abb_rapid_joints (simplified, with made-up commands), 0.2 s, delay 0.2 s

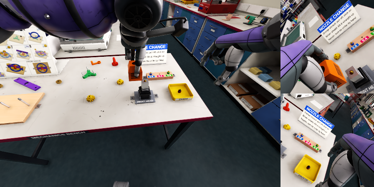R joints 136 67 -77 132 -104 79 -126, 473 -179 197, 9 2 -100, 97 23 9, 49, tips 15 3 124, 15 91 126, 6 44 74, -10 41 66. L joints 142 29 -90 118 72 -102 96, 495 62 172, -3 9 -100, -97 -23 0, 45, tips 16 -19 125, 24 -78 126, 6 -78 125, -10 -44 55. Torso joints 303. Camera 196 9 378, 66 8 -75, 12 -99 0
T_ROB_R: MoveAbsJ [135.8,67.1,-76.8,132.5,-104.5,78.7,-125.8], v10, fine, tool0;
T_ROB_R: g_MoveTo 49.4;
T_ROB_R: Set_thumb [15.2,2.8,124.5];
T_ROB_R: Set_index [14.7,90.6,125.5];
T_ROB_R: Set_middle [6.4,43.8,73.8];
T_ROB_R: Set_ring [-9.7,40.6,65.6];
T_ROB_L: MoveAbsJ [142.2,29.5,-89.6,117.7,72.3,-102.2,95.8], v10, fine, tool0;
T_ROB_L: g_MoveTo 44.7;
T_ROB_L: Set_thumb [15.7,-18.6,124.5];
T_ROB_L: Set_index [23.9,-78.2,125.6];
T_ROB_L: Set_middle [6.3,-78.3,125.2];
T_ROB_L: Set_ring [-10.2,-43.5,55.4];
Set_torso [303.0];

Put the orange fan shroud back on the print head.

T_ROB_R: MoveAbsJ [135.7,74.4,-74.4,131.1,-99.3,77.6,-135.2], v150, fine, tool0;
T_ROB_R: g_MoveTo 49.6;
T_ROB_R: Set_thumb [15.7,2.4,124.6];
T_ROB_R: Set_index [14.8,90.6,125.6];
T_ROB_R: Set_middle [5.7,43.8,73.4];
T_ROB_R: Set_ring [-9.7,40.6,65.7];
T_ROB_L: MoveAbsJ [139.4,22.1,-90.9,112.4,69.3,-101.6,98.3], v150, fine, tool0;
T_ROB_L: g_MoveTo 29.4;
T_ROB_L: Set_thumb [16.6,-37.5,120.6];
T_ROB_L: Set_index [23.0,-68.3,124.4];
T_ROB_L: Set_middle [5.9,-70.1,123.2];
T_ROB_L: Set_ring [-10.1,-43.6,55.3];
